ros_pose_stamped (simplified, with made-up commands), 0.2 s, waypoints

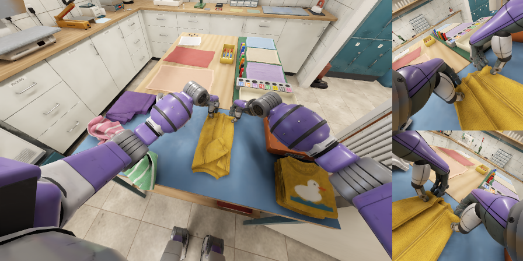R 589 -68 18, 0 17 -98, 96 26 5, 20, tips 16 28 124, 21 64 125, 4 63 126, -13 61 122. L 596 27 19, 0 -17 -99, -97 25 -4, 21, tips 15 -28 124, 21 -64 125, 4 -63 125, -13 -62 122. Base. Camera 120 16 501, 58 13 -80, 21 -98 0
right_pose: {position: {x: 0.5893, y: -0.0682, z: 0.0179}, orientation: {x: -0.604, y: -0.792, z: -0.070, w: 0.052}}
right_gripper: {position: 0.0204}
right_thumb: {thumb_x: 0.0159, thumb_y: 0.0282, thumb_z: 0.1241}
right_index: {index_x: 0.0210, index_y: 0.0644, index_z: 0.1253}
right_middle: {middle_x: 0.0042, middle_y: 0.0629, middle_z: 0.1256}
right_ring: {ring_x: -0.0126, ring_y: 0.0613, ring_z: 0.1219}
left_pose: {position: {x: 0.5958, y: 0.0274, z: 0.0190}, orientation: {x: 0.608, y: -0.789, z: 0.068, w: 0.053}}
left_gripper: {position: 0.0212}
left_thumb: {thumb_x: 0.0149, thumb_y: -0.0277, thumb_z: 0.1242}
left_index: {index_x: 0.0212, index_y: -0.0645, index_z: 0.1251}
left_middle: {middle_x: 0.0039, middle_y: -0.0634, middle_z: 0.1250}
left_ring: {ring_x: -0.0126, ring_y: -0.0617, ring_z: 0.1219}
base: {forward: 0.0000, left: 0.0000, turn_left: 0.000}

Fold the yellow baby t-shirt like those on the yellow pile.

right_pose: {position: {x: 0.5873, y: -0.0687, z: 0.0169}, orientation: {x: -0.604, y: -0.792, z: -0.070, w: 0.052}}
right_gripper: {position: 0.0132}
right_thumb: {thumb_x: 0.0149, thumb_y: 0.0312, thumb_z: 0.1241}
right_index: {index_x: 0.0210, index_y: 0.0594, index_z: 0.1253}
right_middle: {middle_x: 0.0042, middle_y: 0.0569, middle_z: 0.1256}
right_ring: {ring_x: -0.0126, ring_y: 0.0553, ring_z: 0.1219}
left_pose: {position: {x: 0.5925, y: 0.0287, z: 0.0170}, orientation: {x: 0.608, y: -0.789, z: 0.067, w: 0.053}}
left_gripper: {position: 0.0140}
left_thumb: {thumb_x: 0.0149, thumb_y: -0.0317, thumb_z: 0.1242}
left_index: {index_x: 0.0212, index_y: -0.0604, index_z: 0.1251}
left_middle: {middle_x: 0.0039, middle_y: -0.0598, middle_z: 0.1250}
left_ring: {ring_x: -0.0126, ring_y: -0.0557, ring_z: 0.1219}
